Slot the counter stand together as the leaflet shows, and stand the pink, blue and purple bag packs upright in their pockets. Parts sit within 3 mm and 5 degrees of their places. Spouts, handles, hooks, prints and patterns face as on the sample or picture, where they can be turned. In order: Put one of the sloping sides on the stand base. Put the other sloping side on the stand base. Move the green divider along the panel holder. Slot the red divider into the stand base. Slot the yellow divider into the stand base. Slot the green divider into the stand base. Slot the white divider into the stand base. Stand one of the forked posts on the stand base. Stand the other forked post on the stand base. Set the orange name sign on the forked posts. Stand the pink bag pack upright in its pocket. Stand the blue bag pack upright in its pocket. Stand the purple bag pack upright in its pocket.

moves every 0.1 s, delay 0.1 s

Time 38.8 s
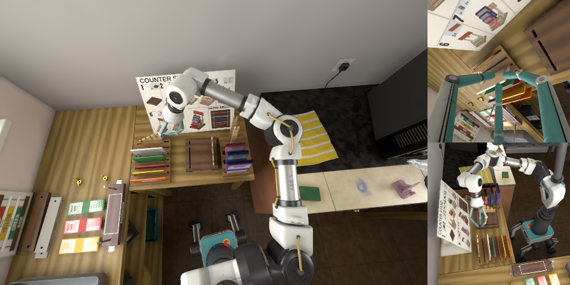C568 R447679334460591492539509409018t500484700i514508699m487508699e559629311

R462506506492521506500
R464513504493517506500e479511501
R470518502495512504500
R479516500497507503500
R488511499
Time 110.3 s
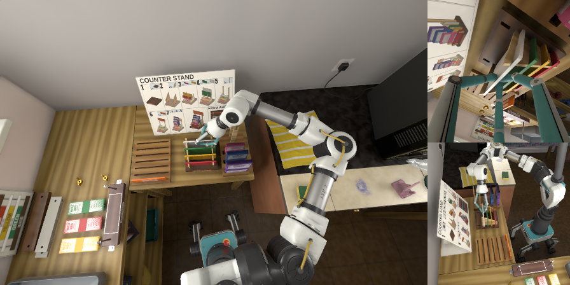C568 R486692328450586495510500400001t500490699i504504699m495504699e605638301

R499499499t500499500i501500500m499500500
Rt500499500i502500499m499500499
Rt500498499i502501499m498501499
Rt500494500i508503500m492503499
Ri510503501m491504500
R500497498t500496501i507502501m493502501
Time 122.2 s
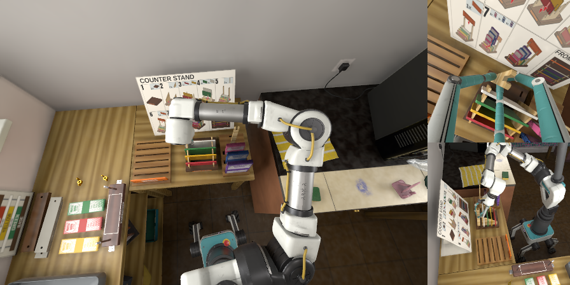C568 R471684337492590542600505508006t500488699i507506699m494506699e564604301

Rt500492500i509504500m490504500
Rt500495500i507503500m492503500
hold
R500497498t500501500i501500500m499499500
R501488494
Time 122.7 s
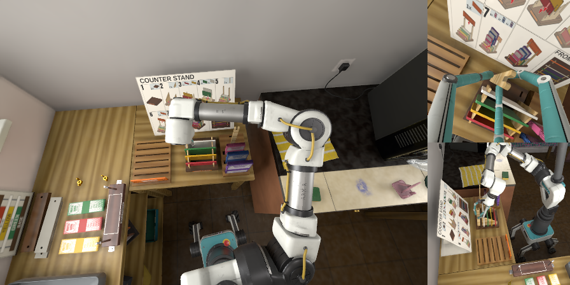C568 R471684337492590542600505509024t500481699i515510699m484510699e564603301

R502476488
R502460480
R505448475500499500500
R512445475499495499500
R522451480498489498500
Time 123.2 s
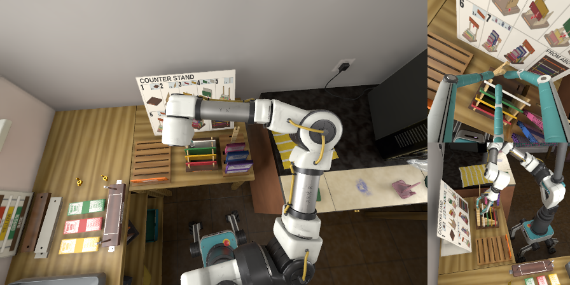C568 R473671331491590542599505509023t500482699i516509699m484509699e567599298

R530465489497484497500e538498492
R534478498496480497500
R536488503496478496500
R536493505496477497500
R536495506497477497500
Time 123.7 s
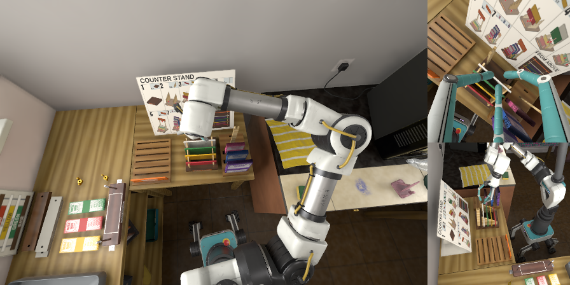C568 R485660329485592535594502534023t500482699i516509699m484509699e582598296

R536494506497477498500
R536494505497477498500
R536495506498477498500
R536495506498477499500e535521492
R535495506499477499500
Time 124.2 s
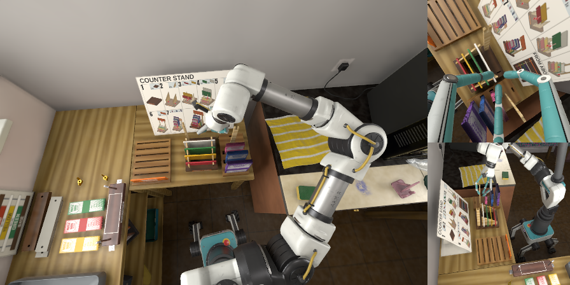C568 R501658331477594524576502565023t500482699i516509699m484509699e602609293

R536494506499476500500
R536494506500476501500
R536495506500476501500
R536495506500477501500
R536495505500477502500
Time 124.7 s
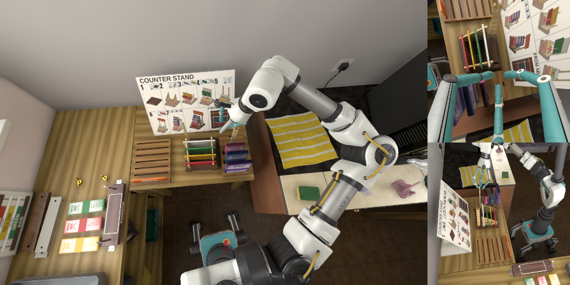C568 R516656333469594514549503587023t500482699i516509699m484509699e614618289

R536495506501477502500e524518488
R536495505501477503500
R535495506502477503500
R534497506502477504500
R533499506502477504500
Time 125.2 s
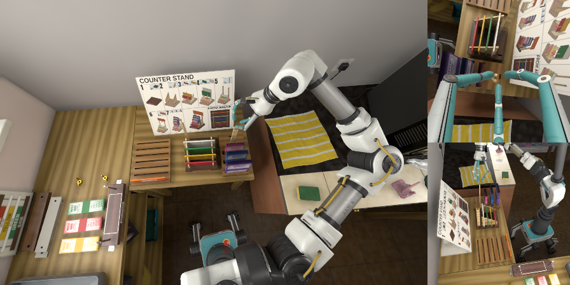C568 R530654336462592504518503598023t500482699i516509699m484509699e623625285

R529508505503478504500
R522517504503479505500
R511524502502484504500
R501526501501490502500
R496519499
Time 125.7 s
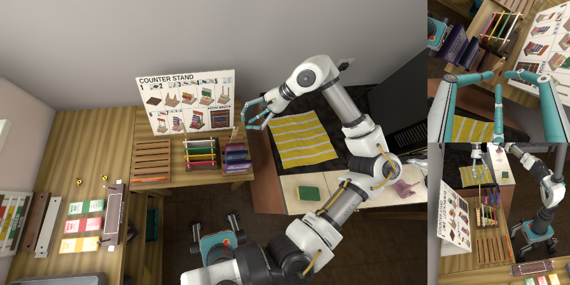C568 R538660337456590496492500600023t500482699i516509699m484509699e627631282

Re502501498
hold
hold
hold
hold
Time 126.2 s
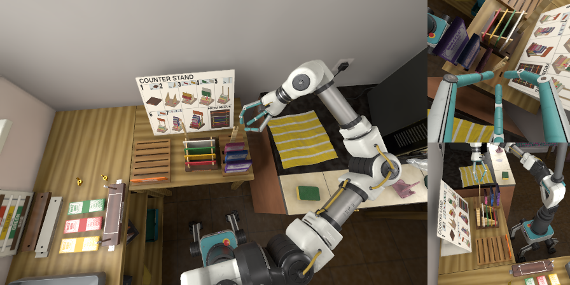C568 R537664337456590496490500599023t500482699i516509699m484509699e627632282

R495507499
R490515498
R486524498
R484528497
R485527497
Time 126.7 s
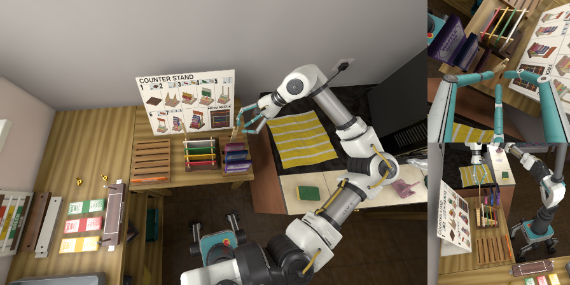C568 R534669337456590495490500599023t500482699i516509699m484509699e627634283

R486525497
R487523498
R488522498
R489521498
R490519498t500503500i499499500m501500500
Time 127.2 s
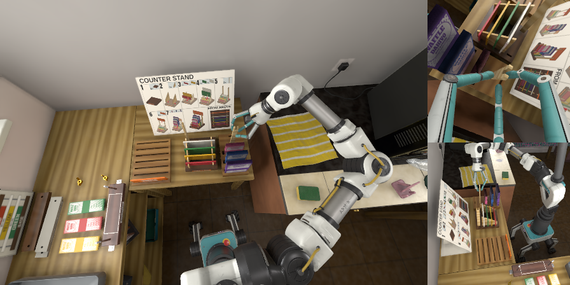C568 R529680337456590495490500599023t500482699i516509699m484509699e627637284

R493512498t500505500i497498500m503499500
R496505498t500505500
Rt500505500i497498500m503498500
Rt500505500i497498500m503498500
Rt500505500i497498500
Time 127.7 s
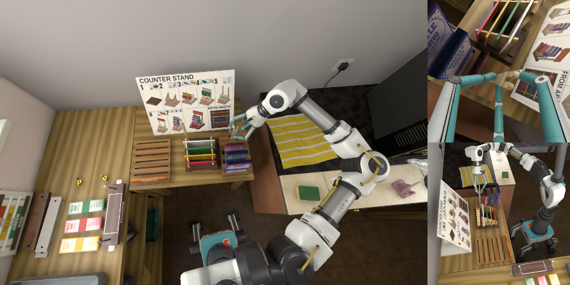C568 R527685336456590495490500599013t500489699i512507699m488507699e626639285

Rt500500499i496498501m503498501
Rt500503499i497498499m503498499
Rt500508497i493495496m507495496
Rt500510497i492495496m508495496
Ri493494497m507494497
Rt500509497i494493497
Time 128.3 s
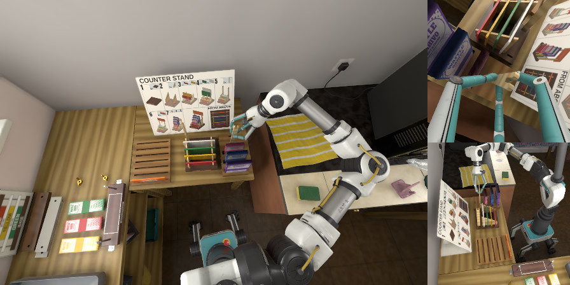C568 R527685336456590495490500599006t500491699i508506698m492506698e626639285

Rt500508497i495493497m505494498
R499492499i495492497
R499482499
R498468499500501500500e496489502
R497457498500503499500e493481503
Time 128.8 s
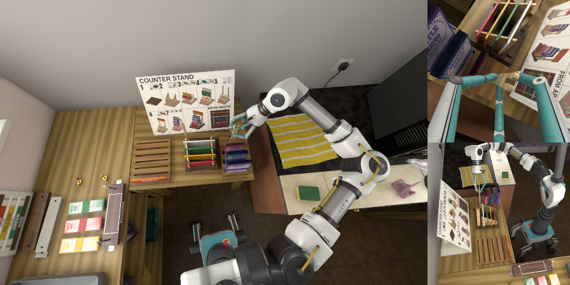C568 R527681336456590495490500599006t500491699i508506698m492506698e626638285

R494455498499508498500i496493498m504493498
R491463498499513496500
R487477499498518495500
R485488499498521495500
R484494499498522496500
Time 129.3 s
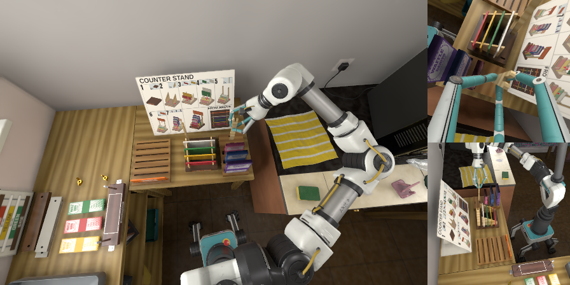C568 R524667337461592502509502600006t500491699i508505698m492506698e621629287

R485497499499522496500
R485498499499522496500i496493498m503493498
R485498499499522496500
R485498498500522497500
R485498499500522498500i493495497m507496497e490487504
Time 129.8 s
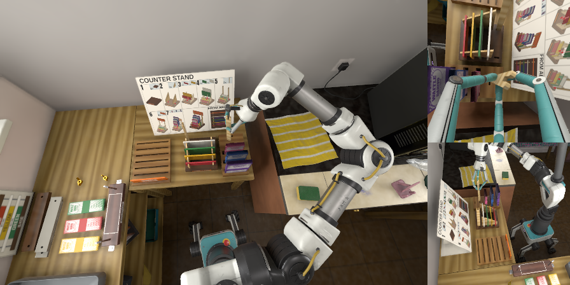C568 R519667337467594511537503593006t500491699i508505698m492505698e618625289

R485498499501522498500
R484498499501522499500
R484499499501523499500m505494498
R485499499501523499500
R485499499501523500500
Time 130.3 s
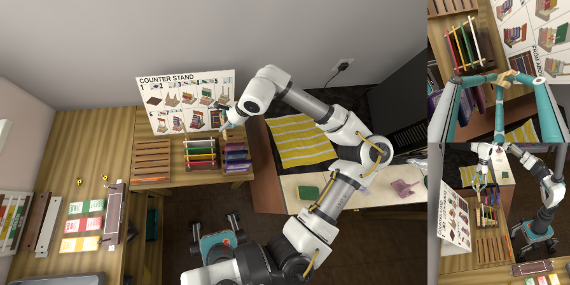C568 R513667338474594521565501576005t500491699i507506698m494506698e612619291

R485498498502522500500
R485498498503522501500e484485503
R485498499503522501500i495493497m504493497
R485499499503522502500
R485499499503522502500i494495497m505495497
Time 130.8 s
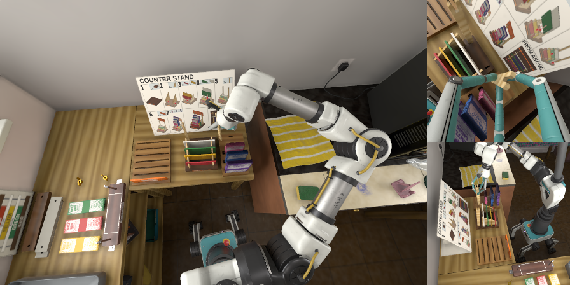C568 R508667339482594531586500551004t500491699i507506698m494505698e606613293

R485500499504522502500
R485499499504522503500
R485504499505521503500
R485512499505520504500
R488521499504517503500e485498506
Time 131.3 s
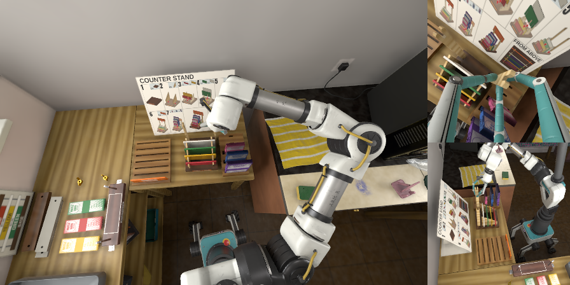C568 R502667340490591540598501522004t500491699i506506698m494506697e598607295

R492526498e491503506
R496523499501505501500
R499514498i496494498m505495498
hold
hold
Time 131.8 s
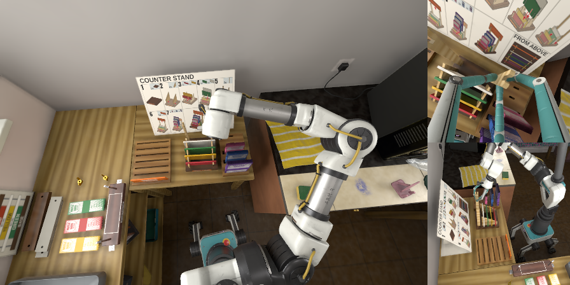C568 R500676340493590544599503510004t500491699i506506698m494506697e593607297

Ri494495497
hold
R499499499
R500502499500500502500
R501504499500500504500
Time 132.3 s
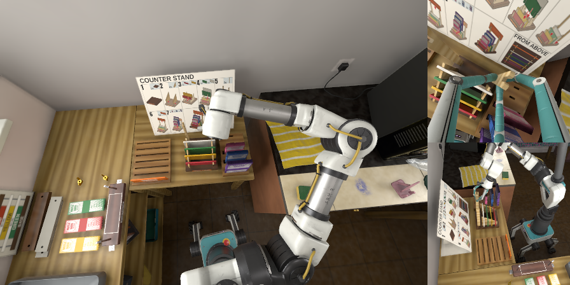C568 R500677340492590544599504510004t500491699i506506698m494506698e594608297

R501504499
Ri495494498
R499500499500500501500
hold
hold
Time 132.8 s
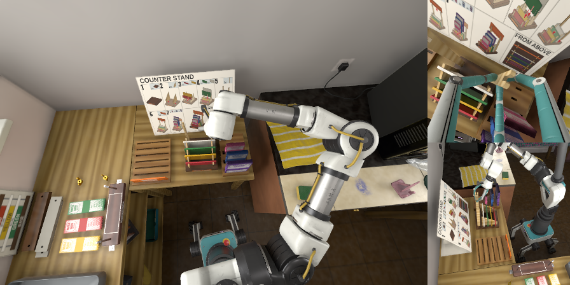C568 R500678340489589543599507510004t500491699i506506698m494506698e596610297

R499501498
R499502498
R499503498
R500503499
R500503499
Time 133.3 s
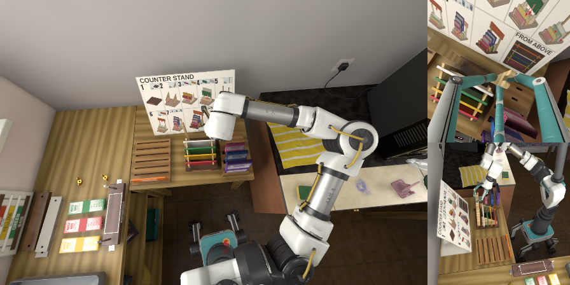C568 R500679340489589543599507510004t500491699i506506698m494506698e596610297

R500503499
R499503499
R499504499
hold
hold
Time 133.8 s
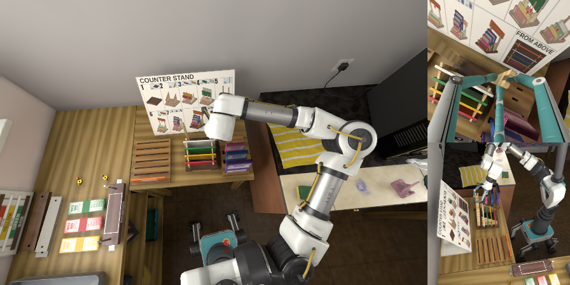C568 R500681340489589543599507510004t500491699i506506698m494506697e596611297

hold
hold
R499504499t500513495i489491494m511491495
R499508500t500519493i482487491m517487492
R499511500i482487491
R499512500t500519493m516487492
